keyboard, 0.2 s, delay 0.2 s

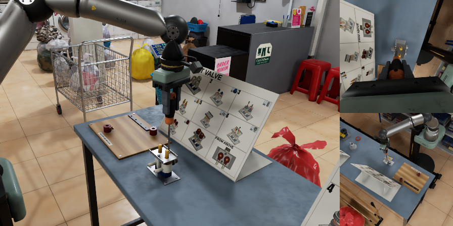R 14 361 801, 0 100 0, -66 0 -75, 32. Base. Camera 582, 1 43 90, 100 -3 0

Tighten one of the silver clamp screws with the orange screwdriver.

> a1 e22 x5
